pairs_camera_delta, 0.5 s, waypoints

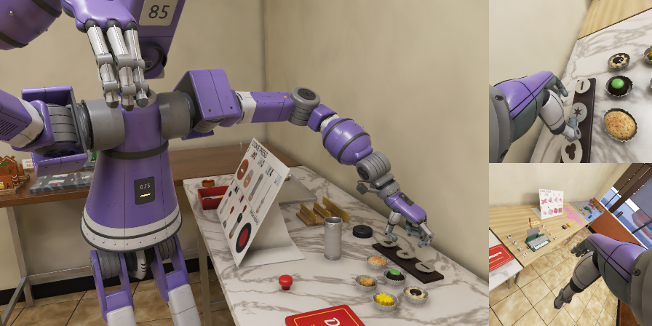R -154 -86 505, 4 96 26, 54 20 -82, 96, tips 15 -12 123, 21 106 124, 4 106 125, -13 107 122. L 430 216 1063, 5 96 27, -79 -13 60, 33, tips 15 -14 109, 16 -80 109, 6 -44 74, -10 -41 66. Base. Camera 559, -4 -96 -26

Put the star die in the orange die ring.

L: position x=-2 y=+33 z=+9 grip=+1 thumb thumb_x=+0 thumb_y=+0 thumb_z=+0 index index_x=+0 index_y=+0 index_z=+0 middle middle_x=+0 middle_y=+0 middle_z=+0 ring ring_x=+0 ring_y=+0 ring_z=+0
